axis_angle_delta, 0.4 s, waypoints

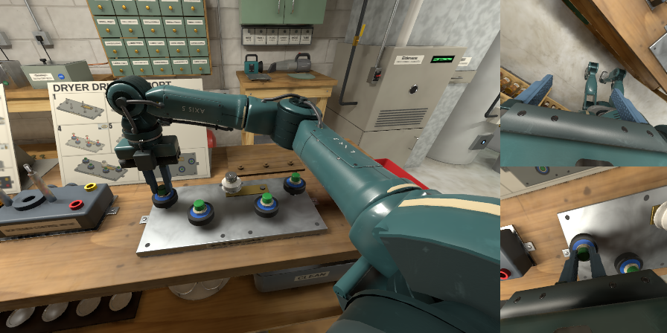R 512 -99 79, -1 0 -100, -47 -88 0, 21. L 310 271 302, 0 1 -100, 0 -100 -1, 110. Base. Head -37 34. Camera 100 -53 382, 66 -49 -56, -60 -80 0

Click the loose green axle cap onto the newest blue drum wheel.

right position: 0.0 0.0 0.0; rotation: -0.55 -0.45 -0.71 0.1; gripper: 6.1
left position: 0.0 0.0 0.1
base: 0.0 0.0 0.0
head: 0.1 0.0
